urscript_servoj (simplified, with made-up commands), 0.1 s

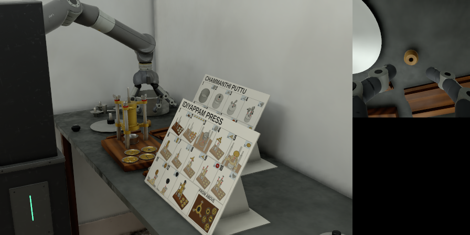R joints 42 72 -39 62 24 70 0, 399 -613 866, -1 1 -100, -20 -98 -1, 48, tips 0 -37 176, 30 125 157, 0 35 178, -30 123 159. Torso joints 844. Base. Camera -1524 175 1437, 86 -42 -29, -44 -90 -3
servoj([0.7275, 1.2594, -0.6824, 1.0841, 0.4264, 1.2273, 0.0061])
rq_move(174)
set_thumb([0.000, -0.037, 0.176])
set_index([0.030, 0.125, 0.157])
set_middle([0.000, 0.035, 0.178])
set_ring([-0.030, 0.123, 0.159])
set_torso([0.844])
set_base([0.000, 0.000, 0.0000])

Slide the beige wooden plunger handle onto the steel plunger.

servoj([0.7240, 1.2565, -0.6813, 1.0926, 0.4345, 1.2083, 0.0042])
rq_move(175)
set_middle([0.000, 0.034, 0.178])
set_ring([-0.030, 0.125, 0.157])
